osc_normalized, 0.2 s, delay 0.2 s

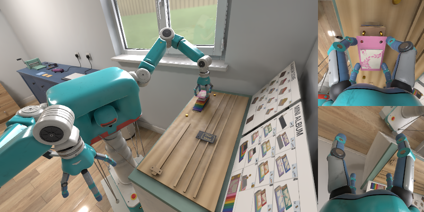R 456 -163 208, -1 -1 -100, 0 100 -1, 126, tips 0 -73 123, 72 0 123, 0 72 123, -72 0 123. L 241 617 78, 0 0 -100, 40 91 0, 85, tips 0 50 123, 47 0 123, 0 -48 123, -47 0 123. Base. Camera 814 -109 611, -70 44 -56, 60 79 -13

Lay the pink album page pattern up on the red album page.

[0.000, 0.000, 0.000, 0.000, 0.000, 0.000, -1.00, 0.000, 0.000, 0.000, 0.000, 0.000, 0.000, 0.000, 0.000, 0.000, 0.000, 0.000, 0.000, -0.004, 0.015, -0.037, 0.006, 0.012, -0.001, -0.11, 0.000, 0.000, 0.000, 0.000, 0.000, 0.000, 0.000, 0.000, 0.000, 0.000, 0.000, 0.000, 0.000, 0.000, 0.000]
